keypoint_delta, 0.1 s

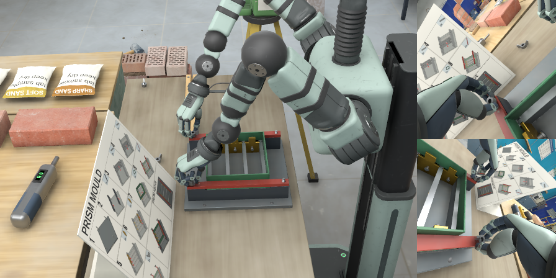R -95 985 1263, 1 100 0, -66 1 -75, 12, tips 12 27 105, 20 51 105, 5 52 105, -8 34 52. L -94 986 1057, 0 100 2, 100 0 4, 11, tips 14 -27 104, 20 -51 105, 5 -51 105, -8 -34 54. Base. Camera 1065, -3 63 78, 100 5 0

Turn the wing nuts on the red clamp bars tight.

R501500498495499485501499515t504518494i499494498m500492496r500500499 L499499499486499491511499507t500487496i499507498m500505498r500500499 B500500500
